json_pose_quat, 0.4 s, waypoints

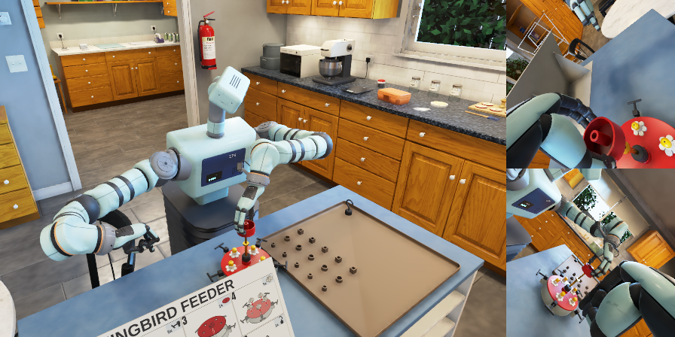R 483 -408 200, -1 42 -91, -1 91 42, 0, tips 18 37 68, 14 40 105, 5 37 63. L 506 -145 177, 2 0 -100, -50 86 -1, 47, tips 13 -9 105, 20 -68 105, 6 -68 105. Base. Camera 1172 -576 752, -74 50 -45, 57 82 -1
{"right": {"position": [0.483, -0.408, 0.200], "rotation": [0.002, 0.004, -0.976, -0.217], "gripper": 0.000, "thumb": [0.018, 0.037, 0.068], "index": [0.014, 0.040, 0.105], "middle": [0.005, 0.037, 0.063]}, "left": {"position": [0.506, -0.145, 0.177], "rotation": [0.009, -0.260, 0.966, -0.001], "gripper": 0.047, "thumb": [0.013, -0.009, 0.105], "index": [0.020, -0.068, 0.105], "middle": [0.006, -0.068, 0.105]}, "base": [0.000, 0.000, 0.000]}

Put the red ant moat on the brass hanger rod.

{"right": {"position": [0.482, -0.409, 0.200], "thumb": [0.018, 0.037, 0.067], "index": [0.014, 0.040, 0.104]}, "left": {"position": [0.506, -0.145, 0.169], "gripper": 0.032, "thumb": [0.013, -0.018, 0.104], "index": [0.019, -0.064, 0.105], "middle": [0.006, -0.063, 0.105]}, "base": [0.000, 0.000, 0.001]}
